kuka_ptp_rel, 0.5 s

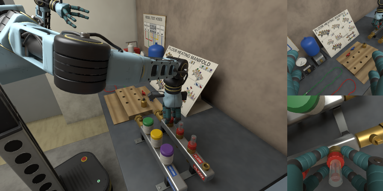R joints 43 85 -60 91 86 -72 -43, 405 -504 107, 0 0 -100, 65 76 0, 17, tips 18 -17 131, 19 16 131, -19 17 131, -19 -17 131. L joints 25 40 14 143 -94 89 -102, 398 155 449, 54 -72 -44, -84 -49 -24, 112, tips 19 66 131, 19 -66 131, -19 -66 131, -19 66 131. Torso joints 766. Base. Camera 24 -773 514, 56 63 -54, 73 -68 -4

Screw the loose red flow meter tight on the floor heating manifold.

R: PTP_REL {A1 -1.31, A2 0.17, A3 1.38, A4 -0.11, A5 0.51, A6 0.06, A7 -59.47}
R: GRIP(17.0)
